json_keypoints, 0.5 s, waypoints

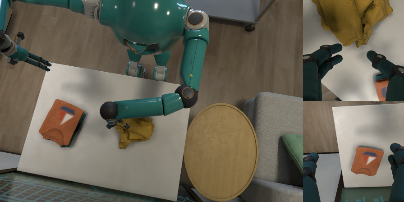R 357 -442 303, 0 0 -100, 0 100 0, 126, tips 0 -75 146, 12 74 147, -12 74 147. L 511 -48 138, 0 1 -100, 82 -57 -1, 44, tips 0 33 146, 12 -28 147, -12 -28 147. Base. Camera 615 136 1179, -20 -4 -98, -17 99 -1
{"right": {"points": [356.9, -442.0, 423.0, 356.9, -515.1, 303.1, 357.0, -369.0, 303.0], "thumb": [0.0, -74.9, 145.6], "index": [11.5, 73.6, 146.7], "middle": [-11.5, 73.6, 146.7]}, "left": {"points": [510.9, -48.7, 257.7, 537.4, -66.0, 137.6, 484.2, -29.5, 137.9], "thumb": [0.0, 33.4, 145.7], "index": [11.5, -28.2, 146.7], "middle": [-11.5, -28.2, 146.7]}, "base": [0.0, 0.0, 0.000]}

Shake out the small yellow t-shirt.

{"right": {"points": [356.8, -442.0, 423.0, 356.7, -515.1, 303.1, 356.9, -369.0, 303.0]}, "left": {"points": [530.3, -50.1, 217.8, 561.8, -57.5, 97.7, 498.7, -40.1, 97.9], "thumb": [0.0, 31.8, 145.9], "index": [11.5, -30.5, 146.9], "middle": [-11.5, -30.5, 146.9]}, "base": [0.0, 0.1, 0.000]}
